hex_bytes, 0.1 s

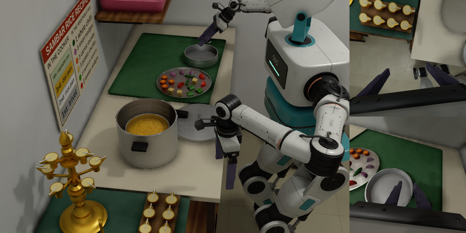R 108 1113 2029, -66 75 2, 3 0 100, 40. L 136 1031 1015, 0 100 0, -16 0 99, 128. Base. Camera 1190, -2 62 78, 100 3 0

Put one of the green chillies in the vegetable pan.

8366DB81C8277947B1AFB800800800800800800000800800800
